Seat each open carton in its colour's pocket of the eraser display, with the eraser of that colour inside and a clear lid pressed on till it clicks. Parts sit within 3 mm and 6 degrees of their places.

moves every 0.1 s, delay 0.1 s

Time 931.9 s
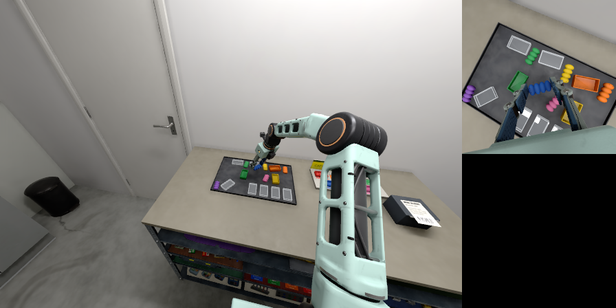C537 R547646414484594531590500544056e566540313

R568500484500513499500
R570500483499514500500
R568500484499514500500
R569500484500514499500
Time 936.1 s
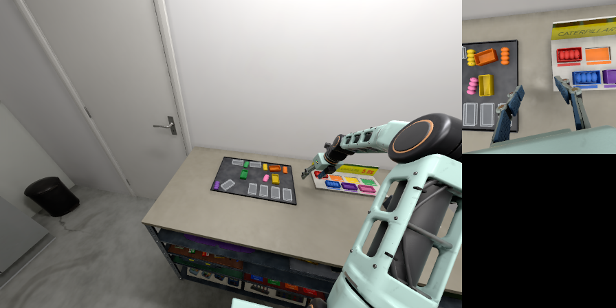C537 R602647393498594535600500506078e581533297

R431500501499487501500
R433500501499488501500
R432500502500487500500e482495505
R432500502500487500500
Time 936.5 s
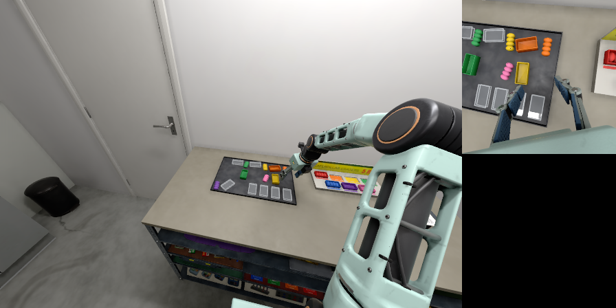C537 R572647393492594533597500525078e571529299

R433500501500488501500
R431500501500487501500
R433499501500487500500
R432500501500487500500
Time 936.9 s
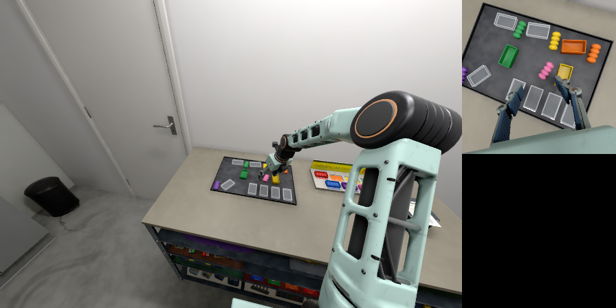C537 R542646394485594531590500543078e562528303

R432500501500487500500
R432502501500488501500
R438504501500489501500
R445507501500489500500
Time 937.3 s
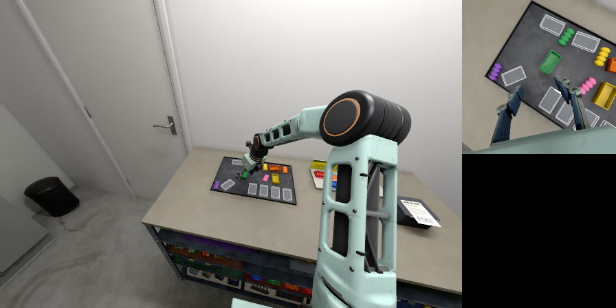C537 R513647394480594528581500559078e551530308

R458509501500492500500
R472510500500495501500
R486508500
R495505501501499501500
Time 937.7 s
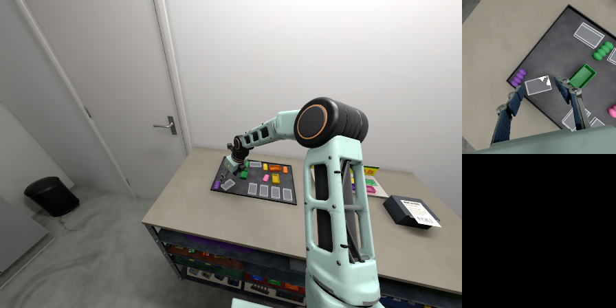C537 R497651394477594525574500567078e545534313

R499503500
hold
R500500500
hold
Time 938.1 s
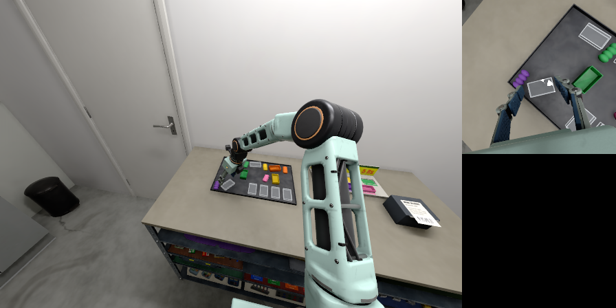C537 R496652395477594526574500567078e545534313

R500501500
R501507501499500500500
R501514501
R501516501
R501513500500501499500
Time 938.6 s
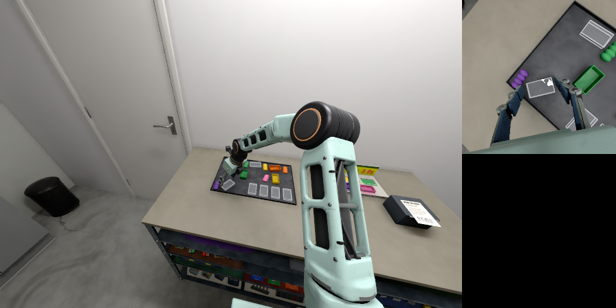C537 R496656395476594525574501568078e545537315

R501509500
R500505500500500500491
hold
R500500500
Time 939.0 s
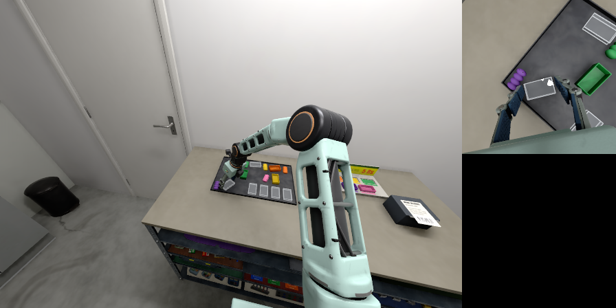C537 R496659395477594525574500567078e544538316

hold
hold
hold
hold
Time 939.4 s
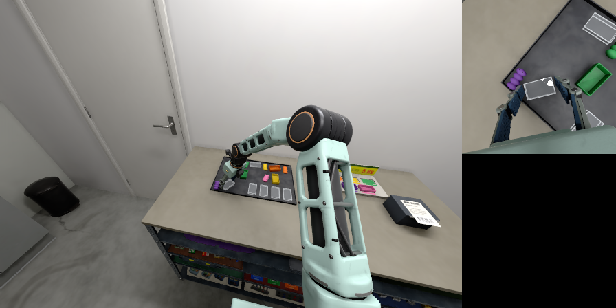C537 R496659395477594525574500567072e544538316

hold
hold
R500496500
R500491500
R501485500
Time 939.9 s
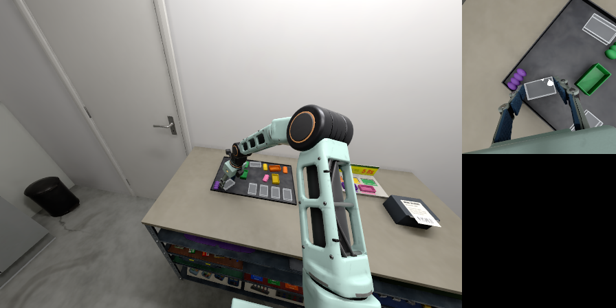C537 R496657395477594525574500567072e544537316

R504482500500501500500
R513480500500503500500
R525479500500505500500
R541484499500507500500
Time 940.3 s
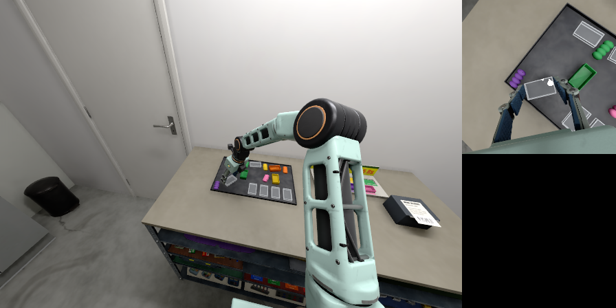C537 R502649395478594526577500564072e547532311

R554490499500509500500
R564494499500511500500
R566498499499512500500
R568500499499513500500
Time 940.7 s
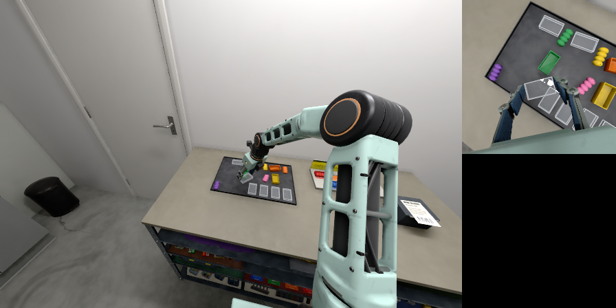C537 R527646395482594529586500551072e557528305

R570501499500513500500
R569500499500513500500
R568500499500512500500
R568500499500512499500
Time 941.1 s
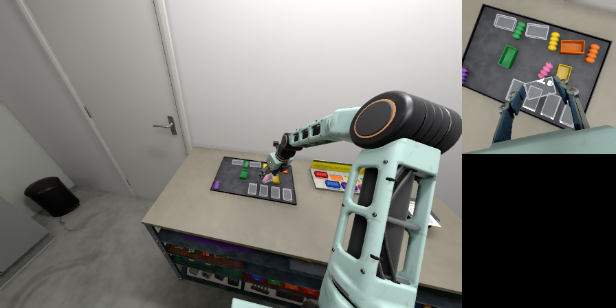C537 R558646394488594532594501534072e568528300

R568501499500513499500e523506493
R569500499500513500500
R569500499500513500500
R568500499500513499500
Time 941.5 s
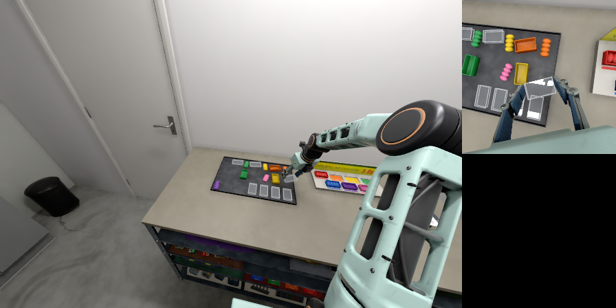C537 R588646393494594533599501515072e578532297

R568500499500513499500
R569500499500513500500
R568500499500512500500
R565501499500512499500
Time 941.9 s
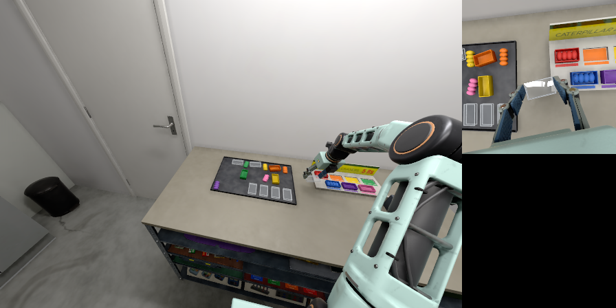C537 R617646393500594533600501496072e588538297

R560503499500511499500
R549505499500509499500
R535507500501507499500
R520507500501504499500
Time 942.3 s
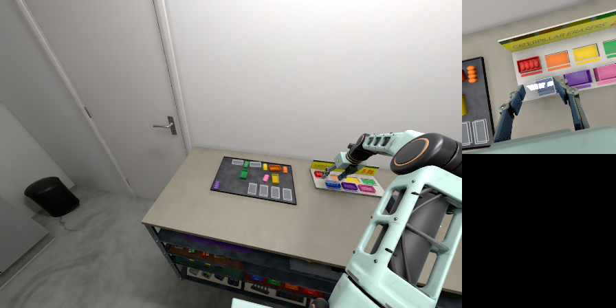C537 R639648392505594533598501483072e594547299

R509507500
R502505501500501500500
R500504500
hold
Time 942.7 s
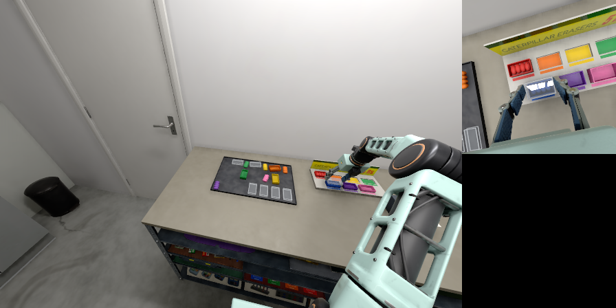C537 R641650392506594533598501481072e595549300

R500501500
hold
hold
R500502499
R500504498
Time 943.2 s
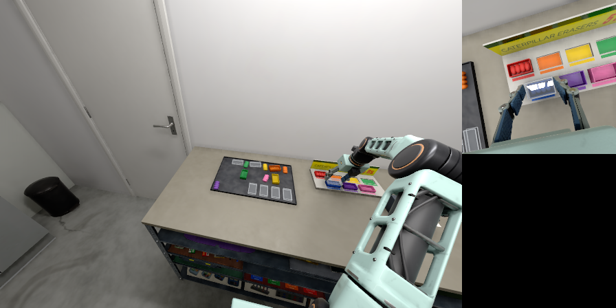C537 R641651392506594533598501481072e595549300

R500505498
R500505499
R500503500
hold
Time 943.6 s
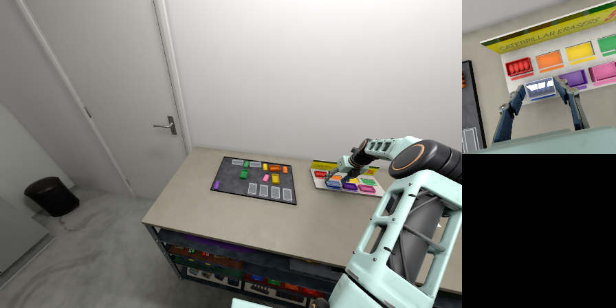C537 R641653392506594533598501481072e596550300

hold
R500500500500500500504
hold
hold
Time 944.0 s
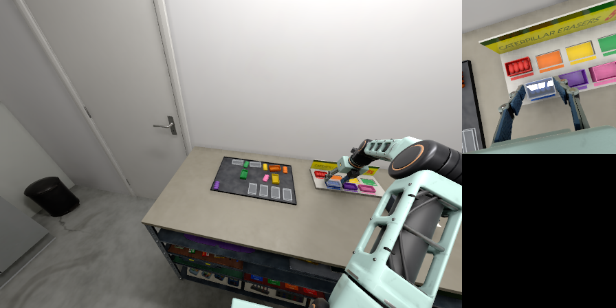C537 R641653392506594533598501481076e596550300

hold
R500499500
R500496502
R501493503
hold
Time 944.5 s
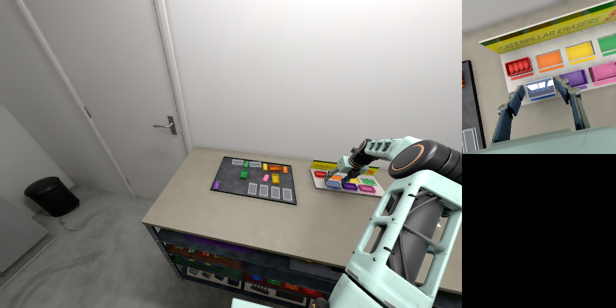C537 R641652392506594533598501481076e595550300

hold
R500500500
hold
R500500500500500500466
hold
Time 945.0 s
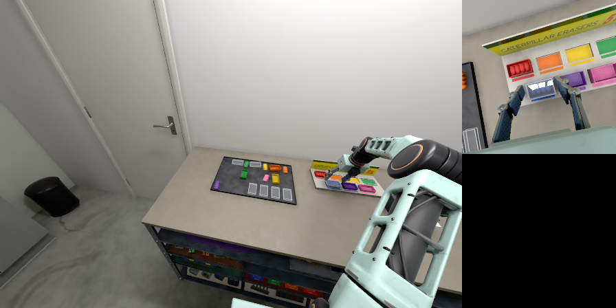C537 R641651393506594533598501481076e595550300

hold
hold
hold
hold
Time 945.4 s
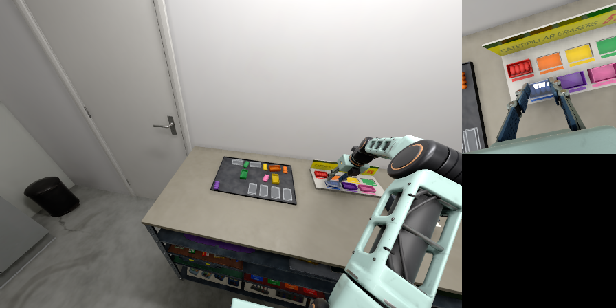C537 R641651393506594533598501481042e595550300

hold
R500503500
R500507501
R500511501
R500512500
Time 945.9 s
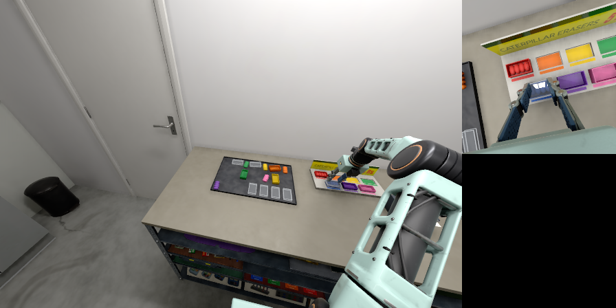C537 R642652393506594533598501481042e596551301

R499517500
R499520500
R500520500
hold
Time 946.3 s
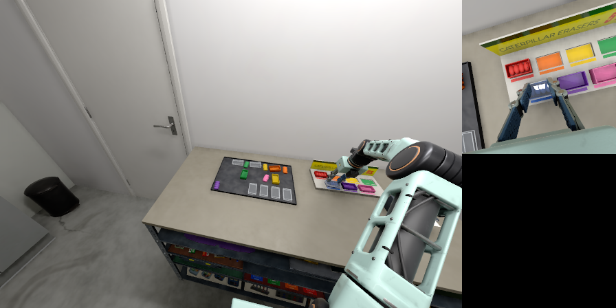C536 R642653394507594534598500481042e597551302

hold
R499508500
R499499500
R499495500
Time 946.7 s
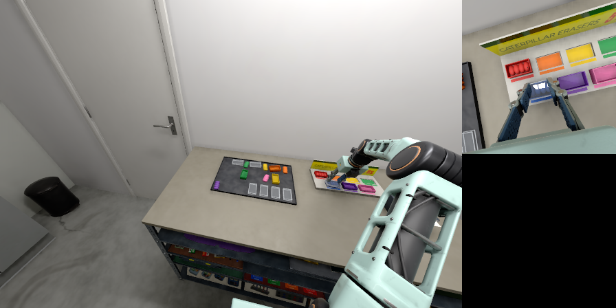C537 R641652393506594533598501481042e595551301

R499493500
R497490500
R492490499500500500495
R480490499
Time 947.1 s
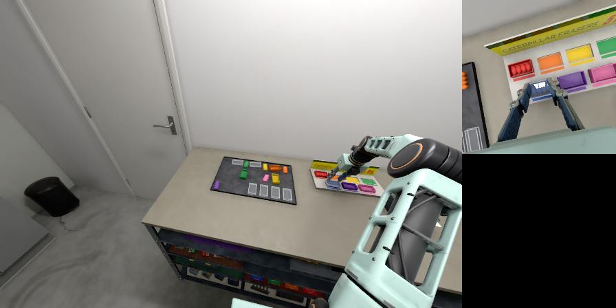C537 R640649393506594533598501481042e594548300

R466491500500499500500
R451494500
R439497500500499500500
R434499499
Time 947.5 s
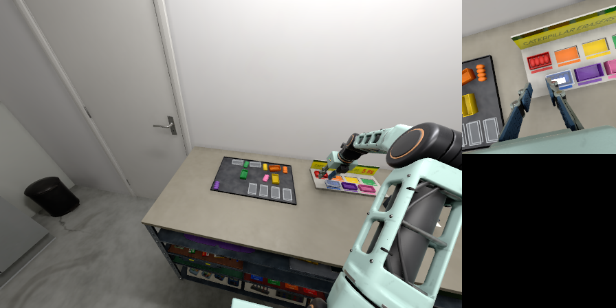C537 R620646393506594533598500482037e584537299

R432500499500499500500
R431501499
R432501499499499500500
R431501499
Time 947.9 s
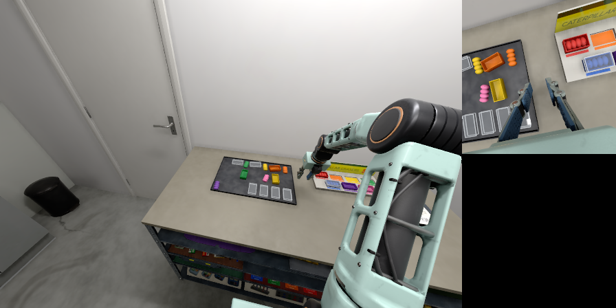C537 R591646392506594534598500483037e569528300

R430500499500499500500
R432500499500499500500
R433500499
R431501499500498501500e467495502
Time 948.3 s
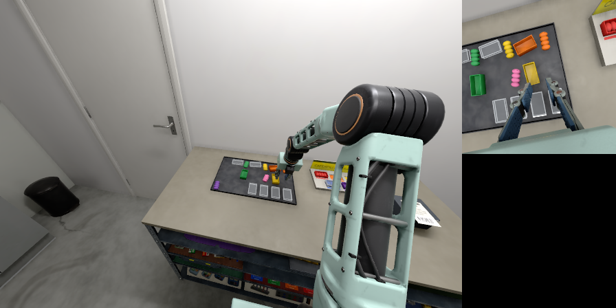C537 R561646392506594534599499484037e551524301

R430501499e467497502
R432501499
R430500500499499500500
R432500499
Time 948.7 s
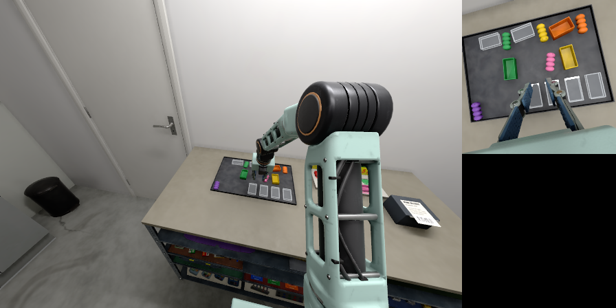C537 R531647392505594534599500486037e536523301

R432500499500499500500
R432501499
R434502499500499500500
R437505499
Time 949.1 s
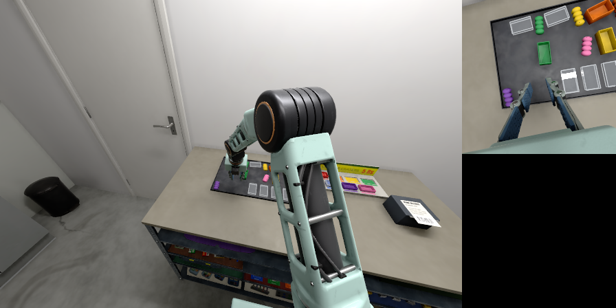C537 R501647391505594534599499487037e519526302

R444508499500499501500
R457510499
R472510500501499500500
R485508500
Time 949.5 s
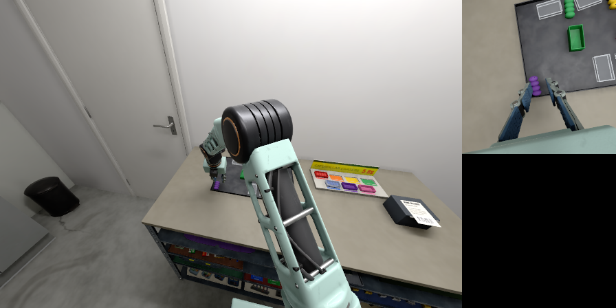C537 R482651391505594534599499488037e508532303

R495506500
R499502501500500501500
hold
hold
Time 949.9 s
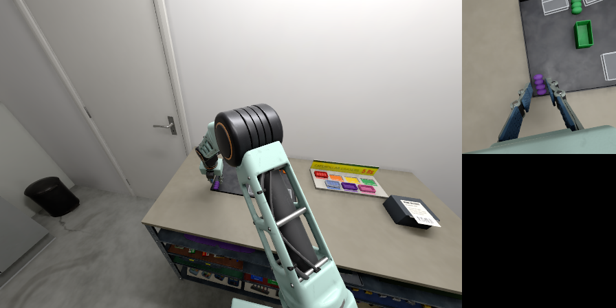C537 R481652391504594534599500488037e507533304

hold
R501506502
R502512504
R502514504
R502511501
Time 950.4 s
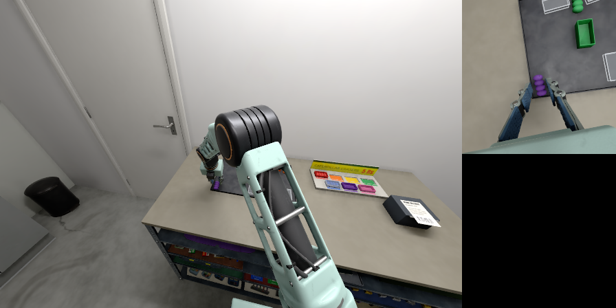C537 R481656392504594534599500488037e507535306

R503506499
R503503499
R504501500
R505501500
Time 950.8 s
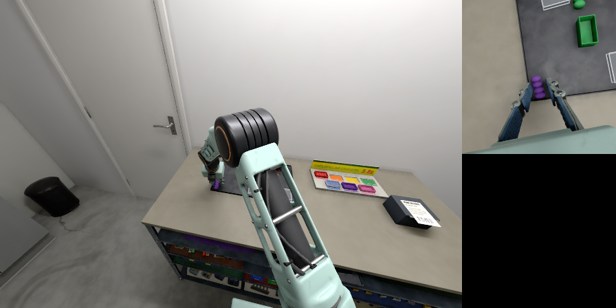C537 R482658392504594534599500488037e507535306

hold
R503503500
R501505500
R501507500
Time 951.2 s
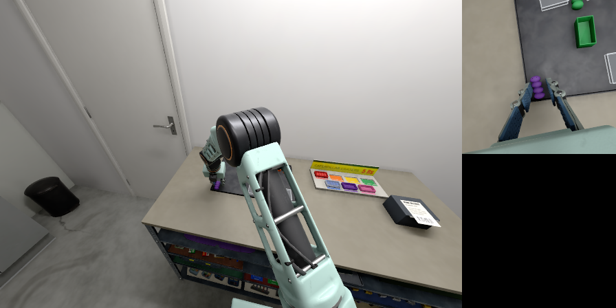C537 R483658392504594534599500488037e507535307

hold
R502507499499500500485
hold
hold
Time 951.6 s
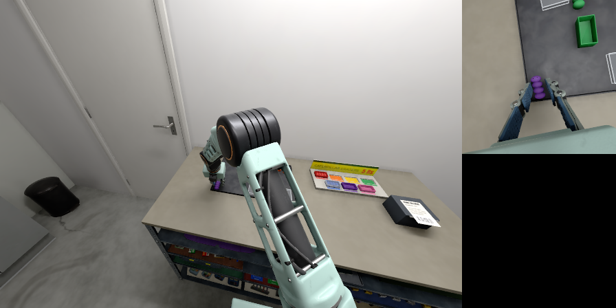C537 R483658392503594535599501488034e508535307

hold
R504506499
R504502499
R504497499
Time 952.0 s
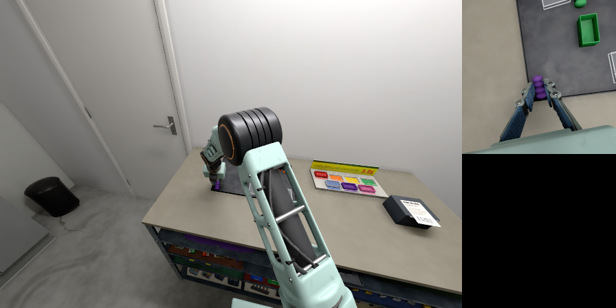C537 R483658392502594534599502488024e508535307

R503491500
R501487500
R499489500
hold
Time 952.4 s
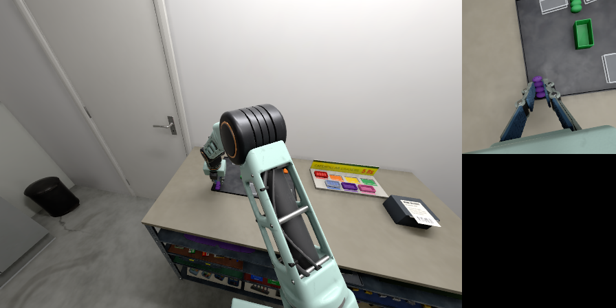C537 R484654392503594534599501488022e509533305

hold
hold
R500501495507500499512
R499502490515500498500
